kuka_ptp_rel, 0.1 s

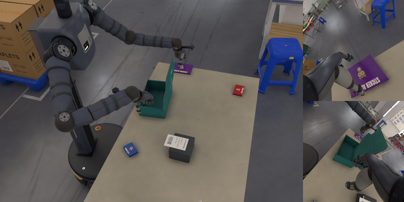R joints 40 64 -52 112 91 -60 -40, 441 -218 203, 1 0 -100, 25 97 0, 59, tips 15 10 124, 21 84 126, 4 84 125, -12 85 121, -27 87 109. L joints 36 19 -21 58 -3 -88 88, 609 376 52, -2 -12 -99, -16 -98 12, 96, tips 15 12 123, 24 -106 124, 6 -106 125, -10 -40 66, -22 -39 60. Torso joints 822. Base. Camera 703 -1204 1264, -15 69 -71, 99 14 -7

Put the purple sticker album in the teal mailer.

R: GRIP(59.8)
L: PTP_REL {A1 -0.02, A2 -0.40, A3 -0.13, A4 -1.41, A5 -0.26, A6 1.26, A7 0.40}
